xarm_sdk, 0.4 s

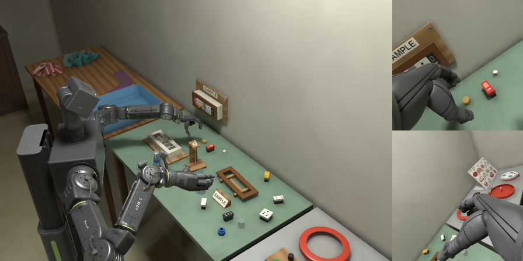R 494 -212 406, 59 72 -37, 75 -65 -9, 81, tips 13 -10 103, 18 89 104, 3 90 105, -11 90 102, -24 88 86. L 551 477 123, 28 -9 -96, -88 -42 -22, 58, tips 13 -4 104, 20 -74 105, 6 -74 105, -8 -34 56, -18 -33 50. Base. Camera 365 -1383 1378, 9 83 -56, 99 -13 -4
right.set_servo_cartesian([494.3, -212.4, 405.7, -166.7, -67.6, 36.5])
right.set_gripper_position(850)
right.move_thumb(12.5, -10.4, 103.3)
right.move_index(17.7, 89.0, 104.3)
right.move_middle(3.3, 89.6, 105.3)
right.move_ring(-10.5, 89.9, 102.2)
right.move_little(-23.6, 87.9, 85.7)
left.set_servo_cartesian([551.3, 477.0, 122.6, -167.2, -11.1, -66.9])
left.set_gripper_position(608)
left.move_thumb(12.5, -4.0, 104.4)
left.move_index(19.8, -74.4, 105.2)
left.move_middle(5.5, -74.1, 105.4)
left.move_ring(-8.5, -34.2, 56.0)
left.move_little(-17.7, -33.2, 50.4)
base.move(0.0, 0.0, 0.0)

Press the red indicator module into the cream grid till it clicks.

right.set_servo_cartesian([494.5, -212.4, 405.4, -166.7, -67.7, 36.6])
left.set_servo_cartesian([619.4, 452.7, 101.9, -174.7, -23.2, -68.5])
left.move_thumb(12.6, -4.1, 104.5)
left.move_index(19.8, -73.7, 105.0)
left.move_middle(5.5, -73.7, 105.0)
left.move_little(-17.5, -33.2, 50.5)
base.move(0.1, 0.0, 0.0)
